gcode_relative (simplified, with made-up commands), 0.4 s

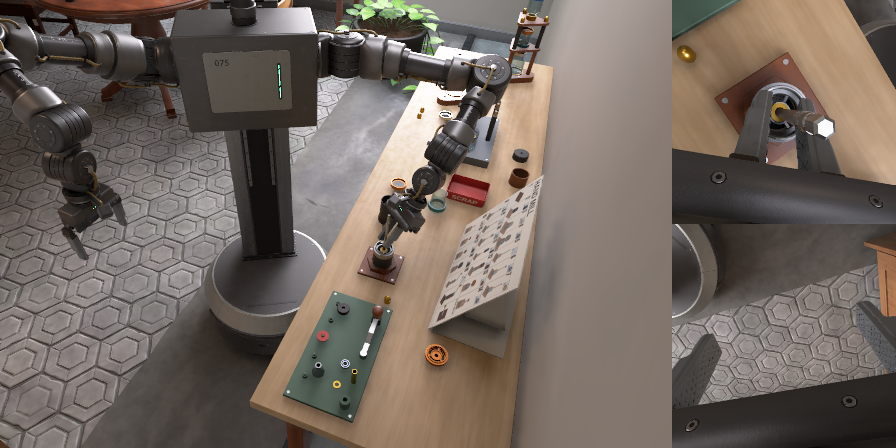R 459 -357 961, 0 0 -100, 83 -56 0, 110. L 423 331 832, 14 -48 -86, -96 -28 0, 20. Base. Camera 1272 42 1764, -70 12 -70, 14 99 3

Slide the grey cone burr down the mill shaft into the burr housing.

T2 G91 G1 X1.2 Y-1.1 Z103.2 A0.0 B-0.2 C0.6 S20.0
